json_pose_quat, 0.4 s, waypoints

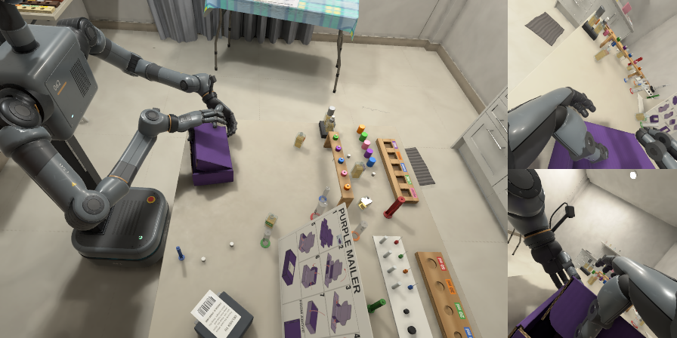R 530 46 126, 50 21 -84, 78 32 54, 96, tips 17 -31 110, 31 124 112, 6 125 113, -20 125 109. L 590 92 89, 8 -98 -21, -81 -18 56, 66, tips 16 -6 124, 27 -88 125, 6 -88 124, -16 -89 121. Base. Camera 685 -748 941, 3 60 -80, 100 3 6
{"right": {"position": [0.530, 0.046, 0.126], "rotation": [0.153, 0.535, 0.796, 0.236], "gripper": 0.096, "thumb": [0.017, -0.031, 0.110], "index": [0.031, 0.124, 0.112], "middle": [0.006, 0.125, 0.113], "ring": [-0.020, 0.125, 0.109]}, "left": {"position": [0.590, 0.092, 0.089], "rotation": [0.547, 0.703, -0.331, 0.311], "gripper": 0.066, "thumb": [0.016, -0.006, 0.124], "index": [0.027, -0.088, 0.125], "middle": [0.006, -0.088, 0.124], "ring": [-0.016, -0.089, 0.121]}, "base": [0.000, 0.000, 0.000]}

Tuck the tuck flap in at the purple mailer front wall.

{"right": {"position": [0.533, 0.046, 0.132], "rotation": [0.168, 0.519, 0.794, 0.267], "thumb": [0.016, -0.027, 0.112]}, "left": {"position": [0.585, 0.091, 0.080], "rotation": [0.523, 0.701, -0.354, 0.331], "gripper": 0.068, "thumb": [0.012, -0.004, 0.123], "index": [0.028, -0.088, 0.125], "ring": [-0.016, -0.087, 0.121]}}
